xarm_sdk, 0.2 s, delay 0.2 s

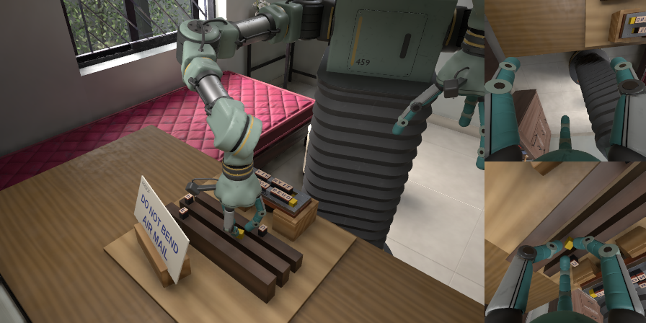R 569 -249 107, 0 0 -100, -99 11 0, 23, tips 0 -14 147, 20 11 147, -20 11 147. L 462 110 344, 0 0 -100, 0 -100 0, 142, tips 0 82 147, 71 -41 147, -71 -41 147. Base. Camera 1075 -83 659, -78 -24 -58, -30 95 0
right.set_servo_cartesian([568.5, -248.6, 107.3, 179.8, -0.1, -96.2])
right.set_gripper_position(140)
right.move_thumb(0.0, -13.6, 146.6)
right.move_index(20.0, 11.3, 146.9)
right.move_middle(-19.7, 10.9, 146.7)
left.set_servo_cartesian([462.2, 110.4, 344.4, -180.0, 0.1, 0.1])
left.set_gripper_position(850)
left.move_thumb(0.0, 82.0, 146.6)
left.move_index(71.1, -41.0, 146.5)
left.move_middle(-71.1, -41.0, 146.5)
base.move(0.0, 0.0, 0.0)

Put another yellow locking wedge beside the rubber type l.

right.set_servo_cartesian([568.4, -249.0, 97.2, 179.9, -0.1, -96.1])
right.move_thumb(0.0, -13.2, 146.6)
right.move_index(19.8, 10.8, 147.3)
right.move_middle(-20.2, 10.8, 147.1)
left.set_servo_cartesian([462.4, 110.3, 344.4, -179.9, 0.2, 0.1])
